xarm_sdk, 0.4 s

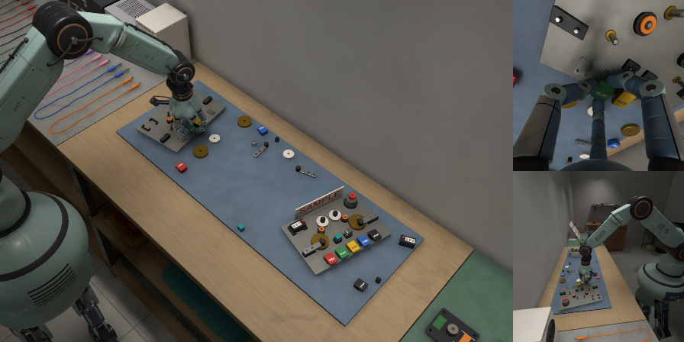R -71 -583 897, 0 -6 -100, 16 -98 6, 21, tips 0 -10 145, 19 10 146, -22 12 146. Base. Camera -1004 109 2085, 43 -47 -77, -72 -70 2
arm.set_servo_cartesian([-71.4, -582.6, 897.2, 176.5, 0.7, 9.4])
arm.set_gripper_position(128)
arm.move_thumb(0.0, -9.5, 145.3)
arm.move_index(19.2, 9.9, 145.6)
arm.move_middle(-21.7, 12.4, 146.1)
base.move(0.0, 0.0, 0.0)

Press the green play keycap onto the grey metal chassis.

arm.set_servo_cartesian([-71.4, -582.5, 892.4, 176.6, 0.6, 9.4])
arm.set_gripper_position(31)
arm.move_thumb(0.0, 4.5, 137.3)
arm.move_index(-2.8, -2.0, 133.6)
arm.move_middle(1.3, 0.4, 133.1)
base.move(-0.1, 0.0, 0.0)
